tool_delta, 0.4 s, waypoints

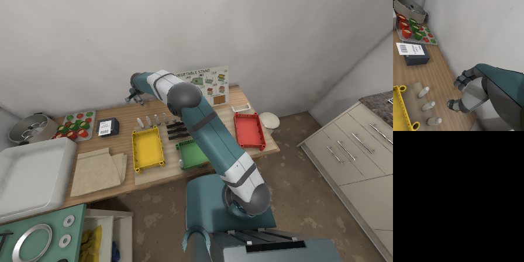R -346 606 592, 0 100 0, -68 0 73, 37, tips 15 21 124, 24 73 125, 6 73 125. Base. Head -4 58. Camera 866, 0 84 54, 100 0 0

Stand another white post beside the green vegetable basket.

R500500593500500500500t500500500i500500500m500501500 B500500500
